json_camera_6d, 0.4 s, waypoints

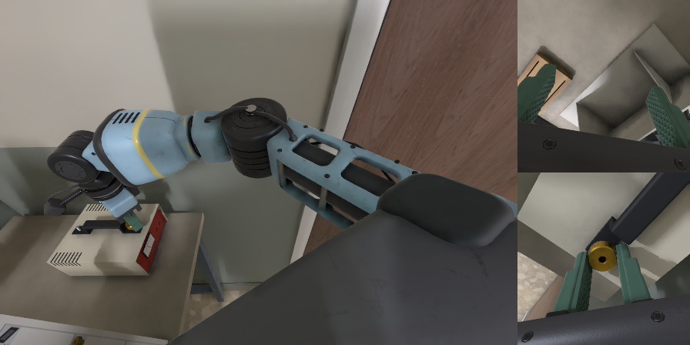R -308 120 512, 0 71 70, -80 -43 43, 26. L -470 199 144, 0 71 71, 86 -36 36, 90. Base. Camera 566, 0 -71 -70
{"right": {"position": [-0.308, 0.120, 0.512], "rotation": [-0.606, 0.559, -0.566, -0.795, -0.428, 0.430], "gripper": 0.026}, "left": {"position": [-0.470, 0.199, 0.144], "rotation": [-0.515, -0.606, 0.606, 0.857, -0.364, 0.365], "gripper": 0.090}, "base": [0.000, 0.000, 0.000]}

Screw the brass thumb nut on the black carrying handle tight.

{"right": {"position": [-0.306, 0.123, 0.509], "rotation": [-0.992, 0.088, -0.091, -0.127, -0.700, 0.703], "gripper": 0.000}, "left": {"position": [-0.470, 0.199, 0.145], "rotation": [-0.515, -0.606, 0.607, 0.857, -0.363, 0.365], "gripper": 0.090}, "base": [0.000, 0.000, 0.000]}
